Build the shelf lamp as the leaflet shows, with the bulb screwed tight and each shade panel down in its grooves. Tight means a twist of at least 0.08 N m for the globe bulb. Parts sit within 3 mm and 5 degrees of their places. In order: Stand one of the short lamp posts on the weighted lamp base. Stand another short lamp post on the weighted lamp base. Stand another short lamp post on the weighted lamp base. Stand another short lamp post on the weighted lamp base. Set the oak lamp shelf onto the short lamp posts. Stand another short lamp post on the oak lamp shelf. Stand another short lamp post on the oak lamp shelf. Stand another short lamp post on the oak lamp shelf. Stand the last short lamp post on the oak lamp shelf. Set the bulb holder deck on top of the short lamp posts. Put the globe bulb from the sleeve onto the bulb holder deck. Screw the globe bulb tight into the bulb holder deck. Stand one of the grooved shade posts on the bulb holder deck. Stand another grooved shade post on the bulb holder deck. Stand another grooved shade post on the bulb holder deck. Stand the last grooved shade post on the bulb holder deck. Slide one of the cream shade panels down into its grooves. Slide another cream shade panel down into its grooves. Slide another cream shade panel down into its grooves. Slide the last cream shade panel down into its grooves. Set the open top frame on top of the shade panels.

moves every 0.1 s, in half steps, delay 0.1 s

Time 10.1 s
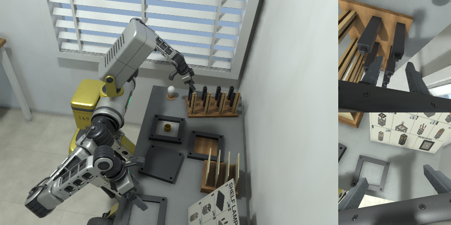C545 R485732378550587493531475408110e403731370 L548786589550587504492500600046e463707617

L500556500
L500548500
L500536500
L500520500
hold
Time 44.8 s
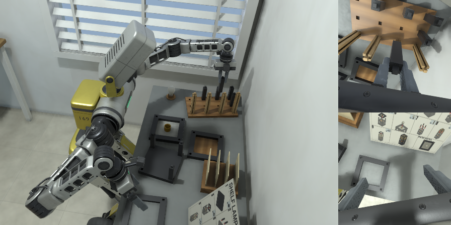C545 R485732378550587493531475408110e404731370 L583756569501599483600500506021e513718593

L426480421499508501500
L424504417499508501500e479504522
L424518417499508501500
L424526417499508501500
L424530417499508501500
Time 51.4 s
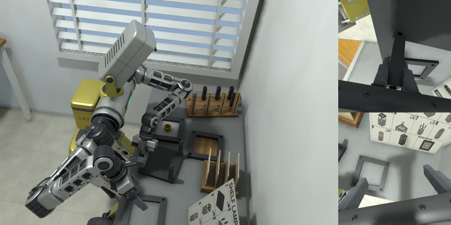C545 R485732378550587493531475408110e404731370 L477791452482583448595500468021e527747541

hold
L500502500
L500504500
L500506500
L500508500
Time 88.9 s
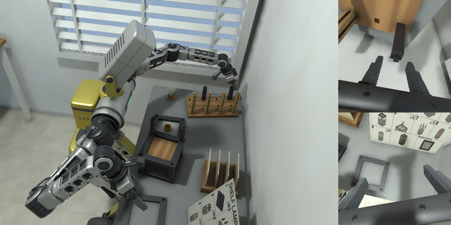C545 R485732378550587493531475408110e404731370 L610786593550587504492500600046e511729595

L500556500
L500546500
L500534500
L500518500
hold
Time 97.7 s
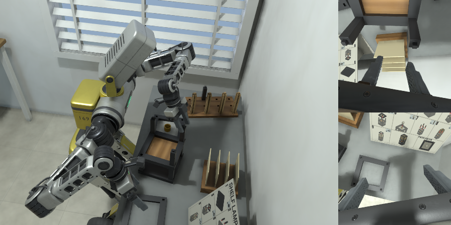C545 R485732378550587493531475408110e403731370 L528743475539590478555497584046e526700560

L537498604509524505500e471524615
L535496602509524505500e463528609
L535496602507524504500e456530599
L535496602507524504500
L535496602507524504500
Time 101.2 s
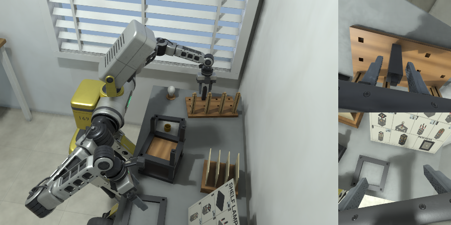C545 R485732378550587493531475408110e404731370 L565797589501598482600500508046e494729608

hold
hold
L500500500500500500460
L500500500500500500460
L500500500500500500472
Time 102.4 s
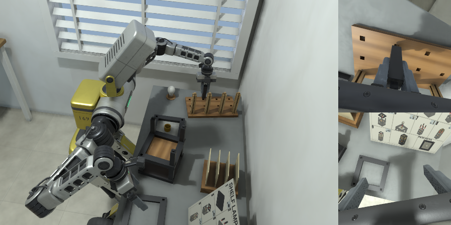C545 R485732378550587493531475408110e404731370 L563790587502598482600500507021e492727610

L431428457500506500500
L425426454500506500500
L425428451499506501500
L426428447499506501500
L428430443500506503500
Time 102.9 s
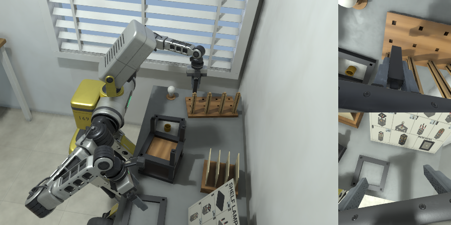C545 R485732378550587493531475408110e404731370 L546773576502598483600499503021e481724615

L428432440500508503500
L429436435499508501500
L429438433499506501500
L432440430499506501500
L433442425500508503500
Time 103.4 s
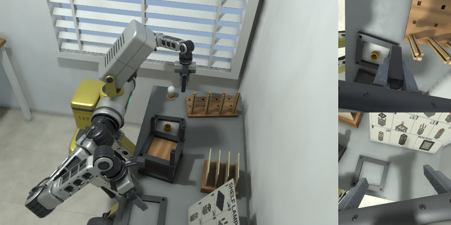C545 R485732378550587493531475408110e404731370 L526754557501598483600499496021e478721616

L434444421500508503500
L434448418499508501500e550472476
L437450415499508501500
L438452414499508501500
L440454410499508501500
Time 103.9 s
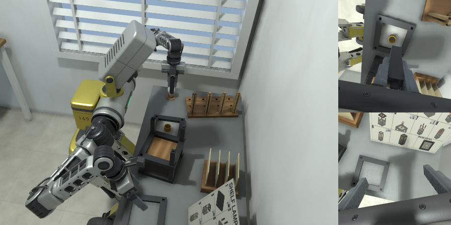C545 R485732379550587493531475408110e404731370 L511742538499599483599499490021e488716611

L441456408499508501500
L441462405499508501500
L441468403499508501500e566430411
L442478401499510501500e557430399
L445490398499508501500e549436390
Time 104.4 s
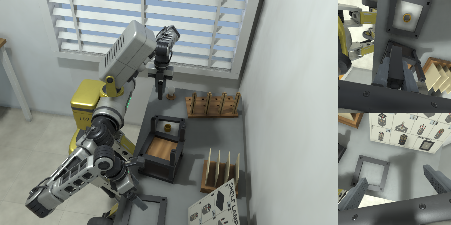C545 R485732378550587493531475408110e404731370 L495731510498599484598499482021e511697587

L449504394499508501500e544446381
L453516392499508501500e533456377
L459530395499508501500e525468378
L466542396499508501500e519482381
L472554399499508501500e515496385
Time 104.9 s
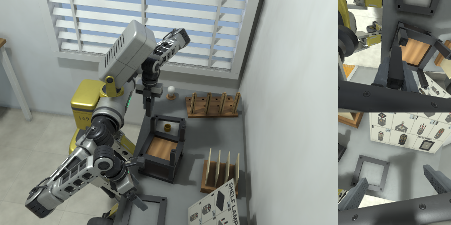C545 R485732378550587493531475408110e404731370 L484737483497599484597499475021e520686555

L476564403499506501500e510508388
L479570409497506500500e504516397
L482572411497506500500e500520404
L485568420499504501500
L488560431499504501500
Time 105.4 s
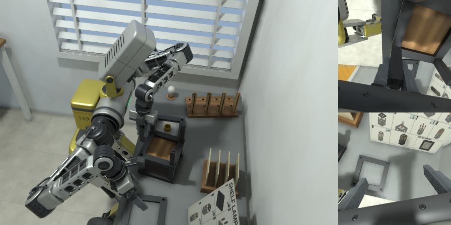C545 R485732378550587493531475408110e404731370 L479753462495599484595500470021e521689533

L493546458
L497532483
L499518499
hold
hold
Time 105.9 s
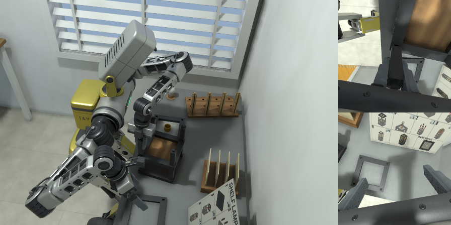C545 R485732378550587493531475408110e404731370 L478762455495599484595500469021e521693522

hold
L501502499
L501504499499500501500
L503508500
L503510500
L500510500
L499510499
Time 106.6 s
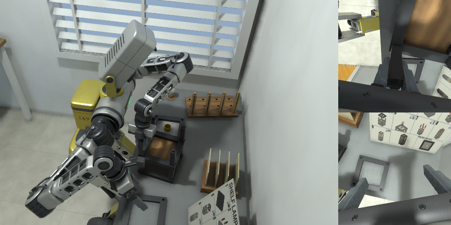C545 R485732378550587493531475408110e404731370 L479764455494598483595500469021e522695522

L500510500
L500514500
L500510500
hold
hold
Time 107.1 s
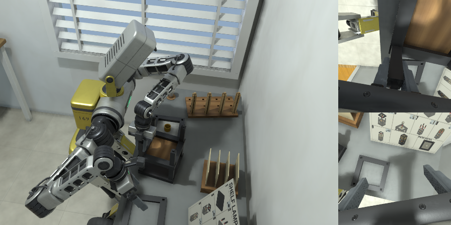C545 R485732378550587493531475408110e404731370 L478766455494598483595500469021e522696522

L500502500500502500525
hold
hold
hold
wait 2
L500474500
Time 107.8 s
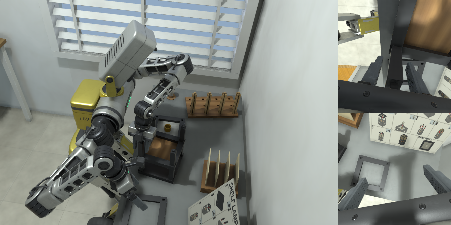C545 R485732378550587493531475408110e404731370 L478767455494598483595500468046e522696522

L500448500500498500500
L503424503500496500500e489464520
L506414511501490501505e488458527
L519426535509468505500
L533452559514446508500
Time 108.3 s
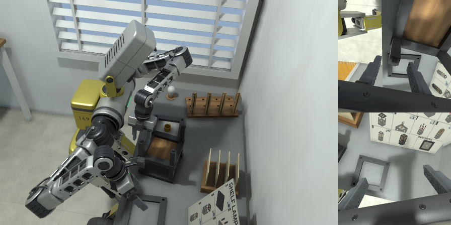C545 R485732378550587493531475408110e404731370 L479750457494598484597501474051e520689526

L542478572517434511500
L542494575517430511500
L540502577517430511500e498488575
L540504577519430509503e492488575
L542504575519430509500e492494575
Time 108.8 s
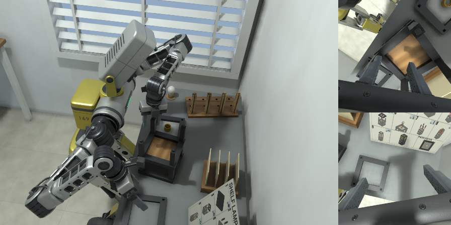C545 R485732378550587493531475408110e403731370 L490746476491599494593510536051e520685545

L542504575519430512500e491500574
L539512575519432512500
L539524573519432509503
L539542570519432509500
L537562568516436509500
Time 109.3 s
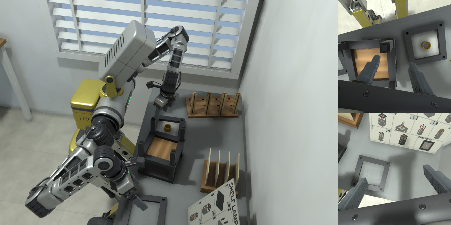C545 R485732378550587493531475408110e404731370 L501751498481598503546507589057e517687568

L530582556513448507500e500534544
L522596540511462505500e509536522
L513604524507476504500e518542504
L509608514504486501506e524546495
L504610507e526550484
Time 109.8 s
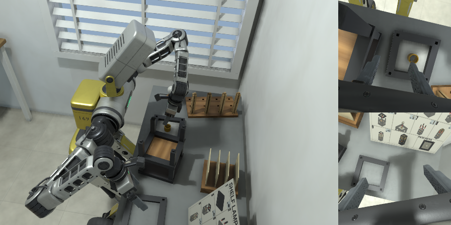C545 R485732379550587493531475408110e404731370 L506777508474597504514500599057e520698574

L501604501e526550478
L500584500e521544478
L500560500499500499506e512530487
L500532500499500499506
L500510500500500500497
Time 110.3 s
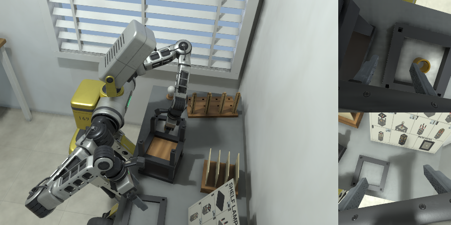C545 R485732378550587493531475408110e404731370 L506797508474597503514500599063e525708569

hold
hold
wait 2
L501514499
L501530499
L501546499
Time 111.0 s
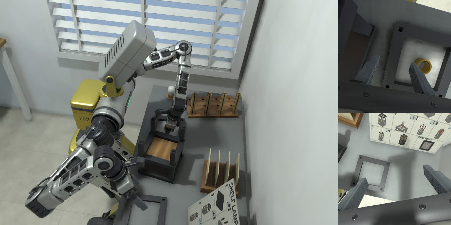C545 R485732378550587493531475408110e404731370 L507798508475597504514500599060e525709569

L500552500
L500548500
L500536500
L500518500
L500506500e500510506
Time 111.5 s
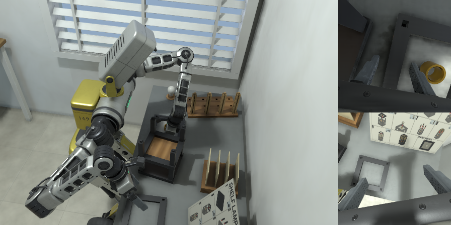C545 R485732378550587493531475408110e404731370 L507809508474597504514500599060e527716566

hold
L500500500500500500460
L500500500500500500460
L500500500500500500461
hold
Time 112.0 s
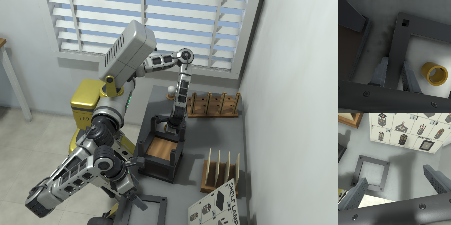C545 R485732378550587493531475408110e403731370 L507810508474597504514500599027e527718566

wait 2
L500480500
L500456500
L498428496500508500500
L495404490501516499500
L495390487503520500500e489438495
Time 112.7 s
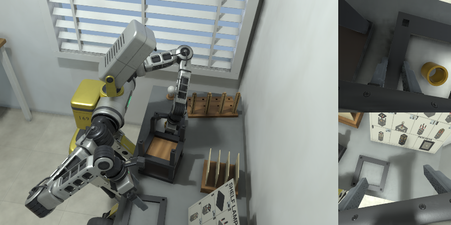C545 R485732379550587493531475408110e404731370 L506802508474597503516501599028e526713569

L495388487503522500500e486436495
L494388489501522501500e483440495
L493388487500522500500e482444496
L494388486500522500500e481448493
L494390486503522500500e481452488
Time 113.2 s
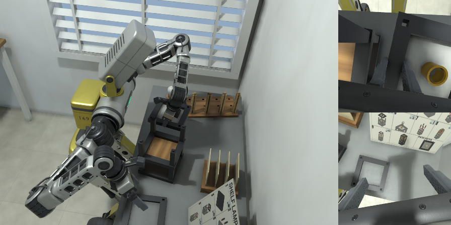C545 R485732379550587493531475408110e403731370 L505772504476597508535501594028e522697569

L494390483503528500500e483454481
L491392478501536499500e485456469
L489404468500552500500e493462452
L486420459501564499500e498468435
L485444455501570499500e501478426
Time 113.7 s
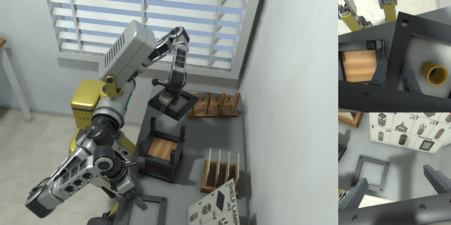C545 R485732379550587493531475408110e404731370 L503744499480597515563501578028e518685562

L483464454501572499500e501486426
L485480452501572499500e502496425
L486490451501572499500e501500426
L486504451501572499500e501506429
L485516452501572499500e498508435
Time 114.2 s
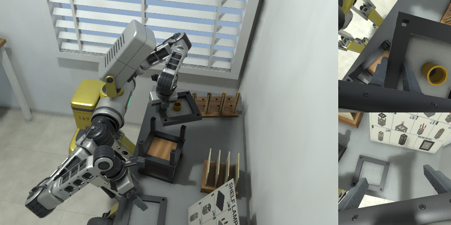C545 R485732378550587493531475408110e404731370 L499735485496597525599500514028e519683539

L485524455500566497500e489496445
L489528462499554499500e486492457
L494528478499530499500e494500475
L498526493500510497500e500506489
L501514499e500502497
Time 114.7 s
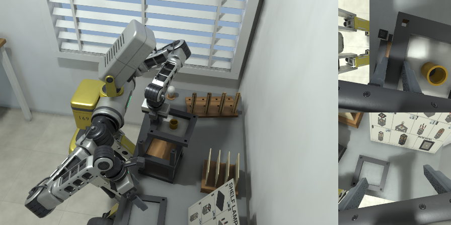C545 R485732378550587493531475408110e404731370 L496742476507597524595501468028e518684529

hold
L500498500
hold
L497498500
L484502499
L467506497498500496500
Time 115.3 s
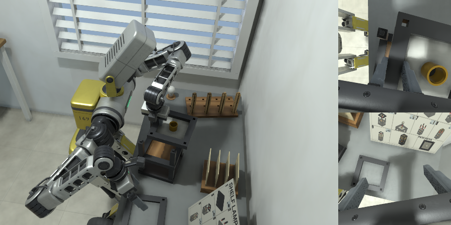C545 R485732378550587493531475408110e404731370 L495744476508597525595500469028e518684529

L456508494
L455508496
L465512497
L479514496
L490510499
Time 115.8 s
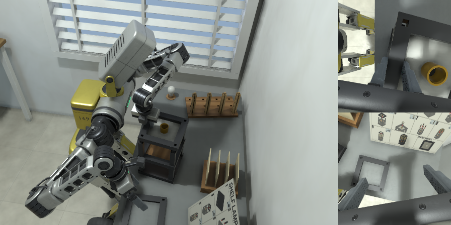C545 R485732378550587493531475408110e404731370 L485747475509597524595499469028e516683524

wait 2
L501496499
L501498499
L501502499
L500506500
L500508500
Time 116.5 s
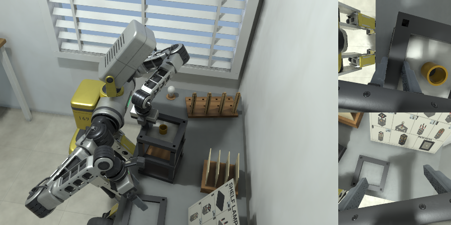C545 R485732378550587493531475408110e404731370 L485749474509597524595499469028e516684522

L500510500
L500510500
L500508500
L500504500
hold
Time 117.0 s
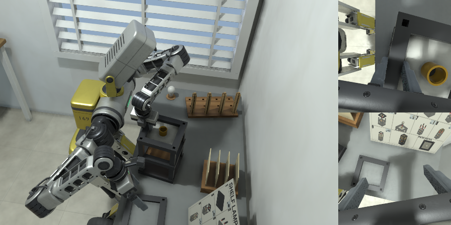C545 R485732378550587493531475408110e404731370 L485751474509597524595499469028e517685522

hold
L500498500
hold
hold
hold
L500500500500500500522
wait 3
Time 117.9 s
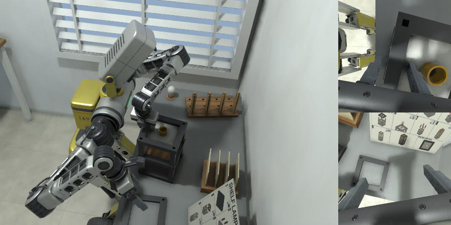C545 R485732378550587493531475408110e404731370 L485751474509597524595499469050e517685522

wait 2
L500478500
L503456506499500499500
L511448535494500500500
L519454570490502505503
L524460591489502506500
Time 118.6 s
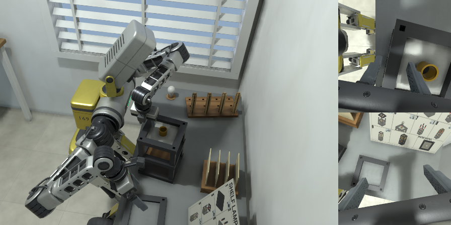C545 R485732378550587493531475408110e404731370 L486743479509597521595498468051e518683533

L525464598487502505500e514506634
L525470601487502505500e504516641
L527478603486502506504e493532647
L527490603487502507500
L528500604489502506503
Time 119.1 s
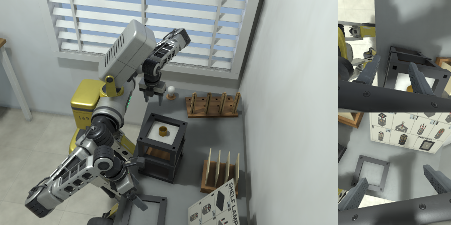C545 R485732378550587493531475408110e403731371 L492735503505599510594498467057e519687563

L527510605489502506500
L525518604487502507504
L527526603487502507500
L528530601487500505500
L527534600487500505500
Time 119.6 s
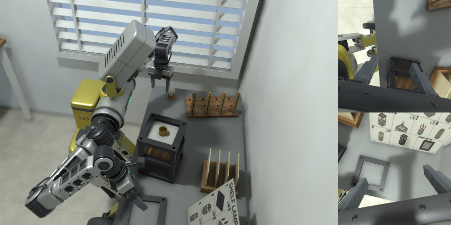C545 R485732379550587493531475408110e403731370 L499739533499600495594500465064e497711606

L527538600487502505504
L527542597489502506500
L525548596490502505500
L525554593489502503500
Re500500500 L525560590489502503505e407516508
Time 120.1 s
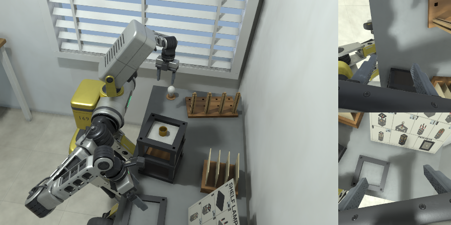C545 R485732378550587493531475408110e403731370 L505749556494599485593500465068e467721618

L525564587490502505500
L525570584490502505500
L522576581492500503500
L520580577492500503500
L520584572492502503500
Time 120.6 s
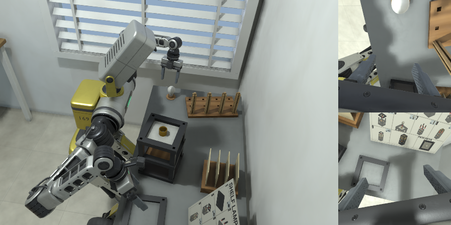C545 R485732378550587493531475408110e404731370 L511768581490596474593500463073e448722619

L519582567493502502505
L514568555496500502500
L510548539496500502497
L506526520
hold
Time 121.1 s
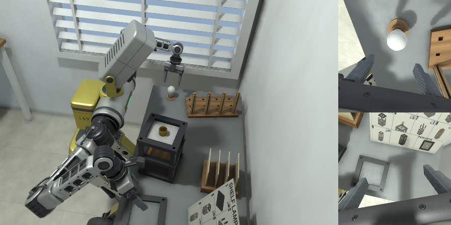C545 R485732379550587493531475408110e404731370 L514784594487594468593500463075e450722619

L501500501
hold
hold
hold
L497520500e501506501
L497544500e506508503
